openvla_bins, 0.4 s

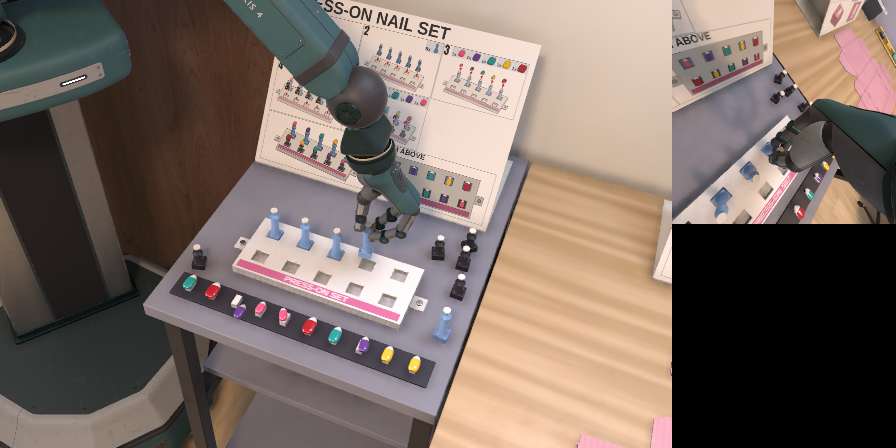R 52 6 1052, -38 61 70, 90 42 13, 7, tips 14 32 125, 24 53 126, 6 54 125. Base. Camera 828, 2 -70 -72

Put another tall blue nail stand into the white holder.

128 136 127 126 125 124 0 128 128 128 128 128 128 128 128 128 128 128 128
